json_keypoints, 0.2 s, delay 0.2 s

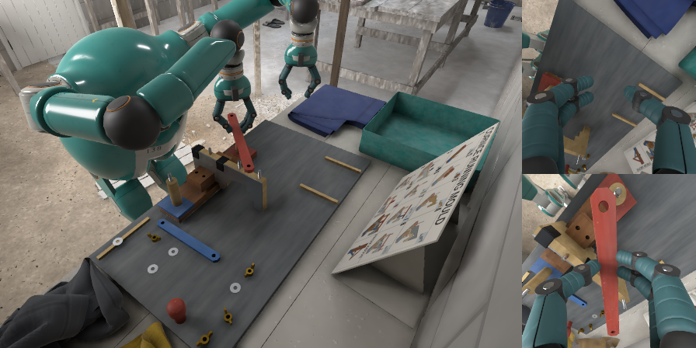R 378 71 193, 1 1 -100, 65 76 2, 18, tips 0 -19 145, 12 16 146, -12 17 146. L 428 305 205, 0 -1 -100, 87 49 -1, 38, tips 0 28 145, 12 -27 146, -12 -27 147. Base. Camera 871 -473 686, -45 59 -67, 81 59 -2
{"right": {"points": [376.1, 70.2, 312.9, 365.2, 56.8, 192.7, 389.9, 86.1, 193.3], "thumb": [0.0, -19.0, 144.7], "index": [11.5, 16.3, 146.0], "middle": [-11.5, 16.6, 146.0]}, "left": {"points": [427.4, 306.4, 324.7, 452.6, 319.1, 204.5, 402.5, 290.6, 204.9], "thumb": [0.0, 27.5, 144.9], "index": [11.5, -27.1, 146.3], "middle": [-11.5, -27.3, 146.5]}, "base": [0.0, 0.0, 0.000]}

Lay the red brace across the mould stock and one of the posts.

{"right": {"points": [365.1, 81.3, 296.0, 359.4, 73.2, 175.9, 373.6, 92.0, 176.2], "thumb": [0.0, -0.6, 137.3], "index": [11.5, 2.6, 141.1], "middle": [-11.5, 2.9, 141.1]}, "left": {"points": [427.6, 306.4, 324.6, 452.8, 319.0, 204.4, 402.6, 290.6, 204.8], "thumb": [0.0, 27.2, 144.9], "index": [11.5, -27.8, 146.2], "middle": [-11.5, -27.9, 146.4]}}
